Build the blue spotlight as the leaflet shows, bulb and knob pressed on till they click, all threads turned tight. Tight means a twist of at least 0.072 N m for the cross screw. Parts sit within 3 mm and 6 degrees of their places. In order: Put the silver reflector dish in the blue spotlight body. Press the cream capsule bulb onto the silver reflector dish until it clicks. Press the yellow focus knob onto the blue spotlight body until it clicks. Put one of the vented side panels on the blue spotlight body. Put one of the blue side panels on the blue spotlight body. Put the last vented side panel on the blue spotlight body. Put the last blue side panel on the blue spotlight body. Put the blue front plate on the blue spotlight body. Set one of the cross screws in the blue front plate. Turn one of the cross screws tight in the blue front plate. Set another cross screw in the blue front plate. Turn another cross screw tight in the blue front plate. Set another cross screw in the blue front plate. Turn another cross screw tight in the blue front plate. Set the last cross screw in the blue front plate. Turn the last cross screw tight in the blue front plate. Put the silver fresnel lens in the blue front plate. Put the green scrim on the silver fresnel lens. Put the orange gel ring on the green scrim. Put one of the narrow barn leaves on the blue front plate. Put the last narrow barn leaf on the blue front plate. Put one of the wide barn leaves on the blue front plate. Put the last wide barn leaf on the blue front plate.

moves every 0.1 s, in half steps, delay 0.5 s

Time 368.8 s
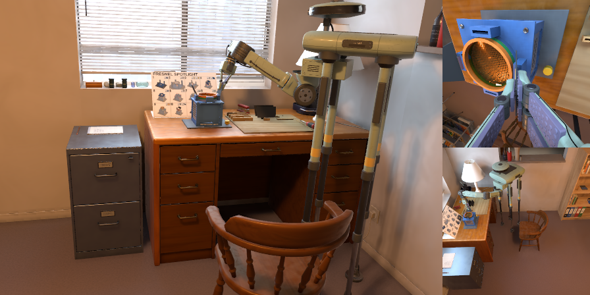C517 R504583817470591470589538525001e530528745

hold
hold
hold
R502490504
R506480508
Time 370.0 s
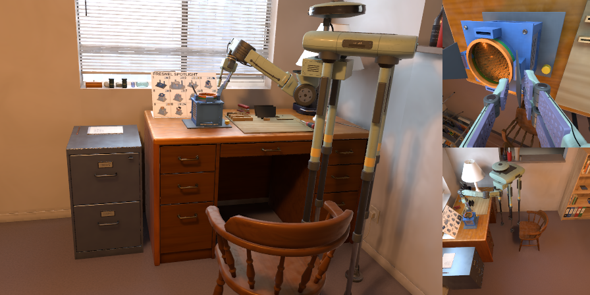C517 R506578818470591470589538525022e531526746

R547498530504484498500
R565516543505470497500
R574532552505456497500
R580544560505444497500
R580550560505438497500
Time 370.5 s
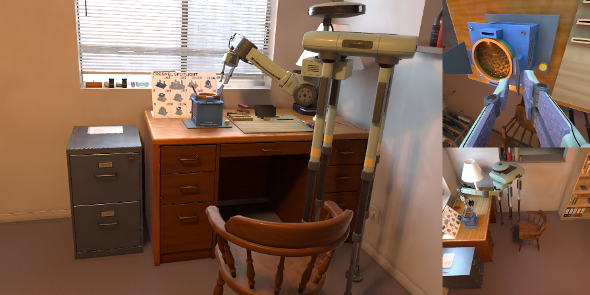C517 R509571821471591470589537526019e533523749

R579552559505434497500
R582556559504432498500
R579556559502432499500
R578556557501432497500
R577558555498432496500
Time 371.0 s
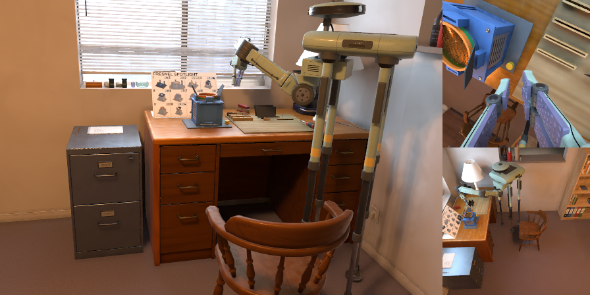C517 R528579835485593466573534559018e536527763

R579560554496432497500
R576558549496438497500
R570554541494446496500
R557546529496460496500
R543536519497476499500
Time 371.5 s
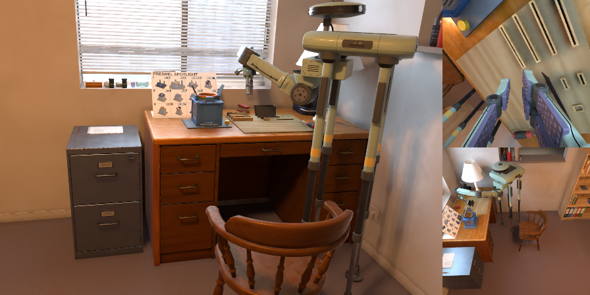C517 R550594851510593465523532592018e540536780

R522518507500488500500
R507504501
hold
hold
R506518495
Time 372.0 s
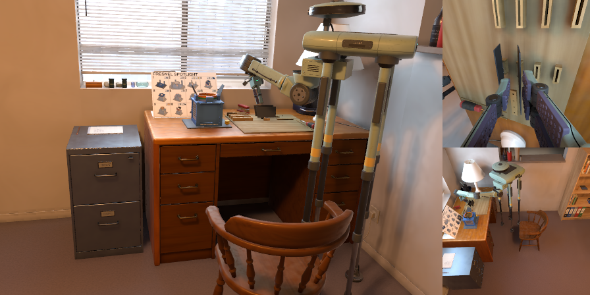C517 R568608862528591469479537590018e543546790

R512538489
R515544486
R513538487
R507524492
R501508497
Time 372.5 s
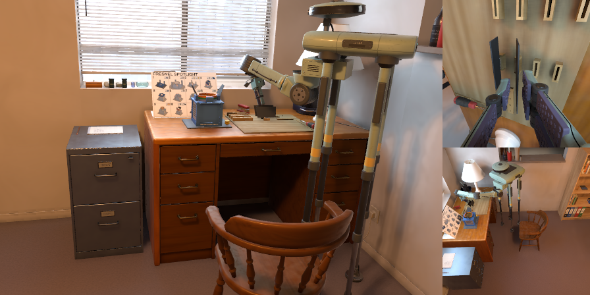C517 R570610862529591470476537590018e543546791

hold
R500500500500500500482
hold
hold
hold
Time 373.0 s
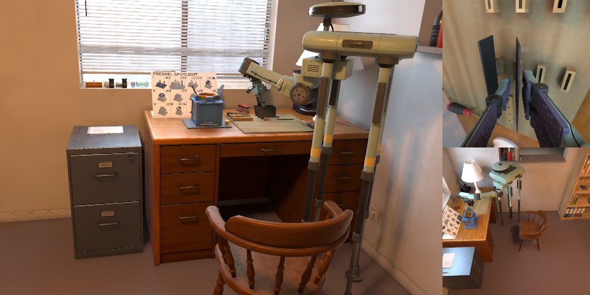C517 R573619859529591470476537590018e541549789

hold
hold
hold
hold
hold
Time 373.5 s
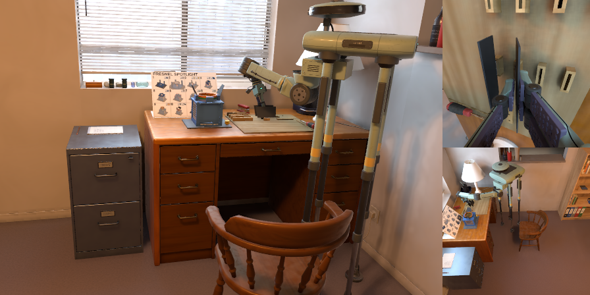C517 R573619859529591470476537590002e541549789

hold
R500484500
R500470500
R500464500
R498464501500502500500
R486458507504514500500
R471452513510530502500
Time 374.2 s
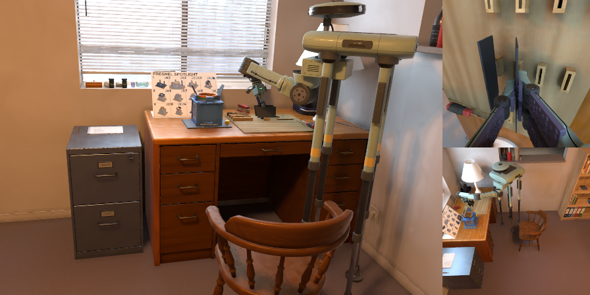C517 R573619859529591470476537590001e541549789

R456446507515546503500
R446440496520558503500
R444444482520562503500
R443448471519566502500
R443454459517568503500
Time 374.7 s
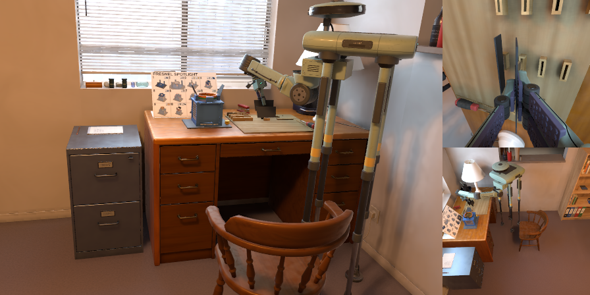C517 R572610860528591470480536591001e542545789

R447456453515568503500
R450460447513566504500
R452464441511568504500e465490422
R453468439511566504500e459508420
R451470435509566504500e463510413
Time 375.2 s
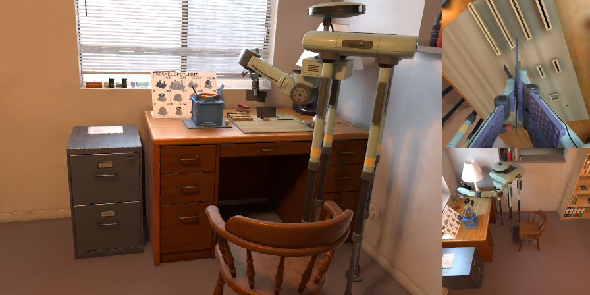C517 R558595857511597476530519594001e540537782

R453472434507566505500
R455474433508568507500
R454476431506566508500
R453478430503566510500
R452480428502568513500
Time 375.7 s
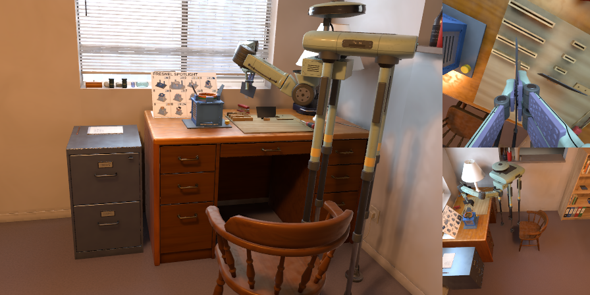C517 R544584842495599488580511559001e531533761

R455482429502566513500e497518401
R452484428501566515500e502522398
R449486427501568515500e505532403
R447488431499566516500
R442490431497566520500
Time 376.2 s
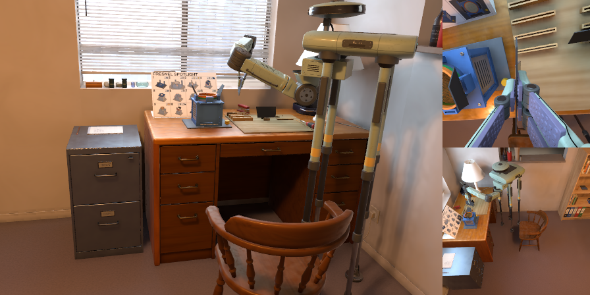C517 R531577823484599503599516500001e525535734

R438492435496564522500
R429496440496564522500
R421502455497556520500
R420506475496542518500
R432510494496526513500
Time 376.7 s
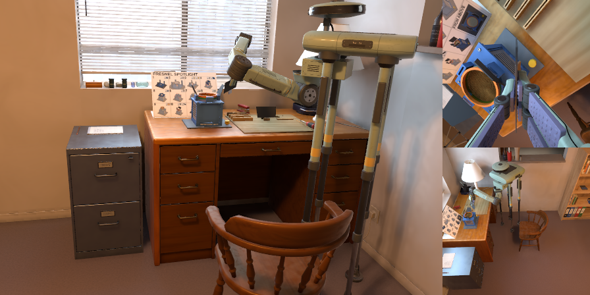C517 R518573803476596518576530443001e525544707

R454512507498510505500
R476510510
hold
hold
hold
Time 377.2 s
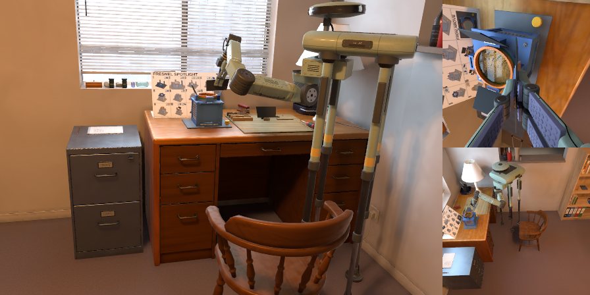C517 R500572790472592528534537414001e528556691

hold
R500504500
R500508500
R500510500
R502510499500502500500
